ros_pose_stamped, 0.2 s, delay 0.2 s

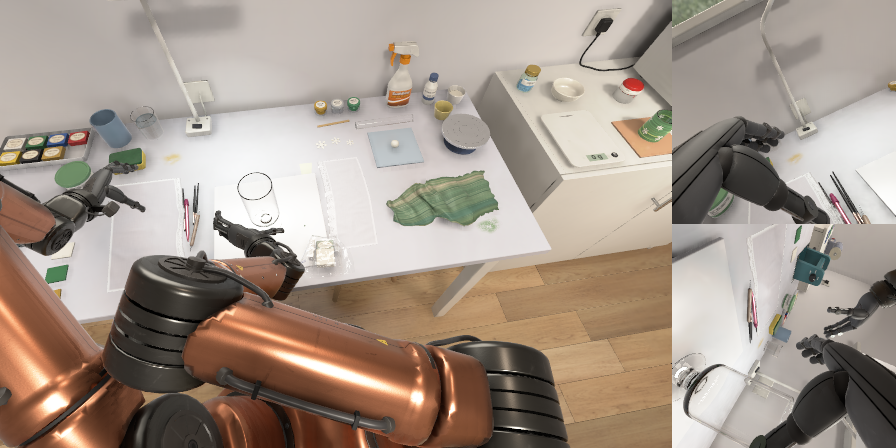R 463 119 899, 82 -20 -53, 28 96 7, 81, tips 12 -31 89, 18 110 90, 3 110 91, -11 111 88. L 561 360 958, 35 -42 -84, -94 -16 -31, 81, tips 13 11 103, 18 -89 104, 3 -90 105, -11 -90 102. Camera 47 -10 1559, 50 -8 -86, -16 -99 0
right_pose: {position: {x: 0.4626, y: 0.1194, z: 0.8991}, orientation: {x: 0.139, y: 0.863, z: -0.039, w: 0.484}}
right_gripper: {position: 0.0806}
right_thumb: {thumb_x: 0.0124, thumb_y: -0.0311, thumb_z: 0.0888}
right_index: {index_x: 0.0181, index_y: 0.1100, index_z: 0.0897}
right_middle: {middle_x: 0.0035, middle_y: 0.1103, middle_z: 0.0909}
right_ring: {ring_x: -0.0110, ring_y: 0.1108, ring_z: 0.0878}
left_pose: {position: {x: 0.5607, y: 0.3596, z: 0.9583}, orientation: {x: 0.708, y: -0.647, z: 0.282, w: 0.037}}
left_gripper: {position: 0.0806}
left_thumb: {thumb_x: 0.0127, thumb_y: 0.0108, thumb_z: 0.1031}
left_index: {index_x: 0.0177, index_y: -0.0890, index_z: 0.1043}
left_middle: {middle_x: 0.0034, middle_y: -0.0899, middle_z: 0.1052}
left_ring: {ring_x: -0.0106, ring_y: -0.0901, ring_z: 0.1021}

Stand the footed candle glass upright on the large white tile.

right_pose: {position: {x: 0.4141, y: 0.1239, z: 0.9358}, orientation: {x: 0.253, y: 0.861, z: -0.005, w: 0.440}}
right_gripper: {position: 0.0804}
right_thumb: {thumb_x: 0.0124, thumb_y: -0.0314, thumb_z: 0.0883}
right_index: {index_x: 0.0180, index_y: 0.1100, index_z: 0.0896}
right_middle: {middle_x: 0.0035, middle_y: 0.1104, middle_z: 0.0908}
right_ring: {ring_x: -0.0109, ring_y: 0.1109, ring_z: 0.0877}
left_pose: {position: {x: 0.5609, y: 0.3595, z: 0.9583}, orientation: {x: 0.708, y: -0.647, z: 0.282, w: 0.036}}
left_thumb: {thumb_x: 0.0126, thumb_y: 0.0103, thumb_z: 0.1033}
left_middle: {middle_x: 0.0034, middle_y: -0.0895, middle_z: 0.1053}
